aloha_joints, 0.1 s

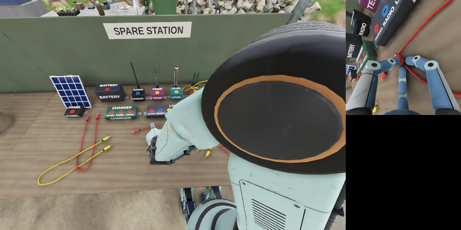R joints -48 17 139 -134 40 -24, 355 293 16, 70 22 -68, -65 -20 -73, 18, tips 0 -18 147, 15 6 145, -15 6 145. Torso joints 141. Base. Head -3 54. Camera 56 206 582, 58 -3 -81, -5 -100 0
[-0.842, 0.305, 2.430, -2.330, 0.698, -0.413, 0.12, 0.000, -0.018, 0.147, 0.015, 0.006, 0.145, -0.015, 0.006, 0.145, 0.141, 0.000, 0.000, 0.000, -0.050, 0.949]

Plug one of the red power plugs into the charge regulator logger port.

[-0.838, 0.311, 2.427, -2.336, 0.696, -0.410, 0.17, 0.000, -0.018, 0.147, 0.017, 0.013, 0.148, -0.015, 0.012, 0.147, 0.141, 0.000, 0.000, 0.000, -0.052, 0.947]
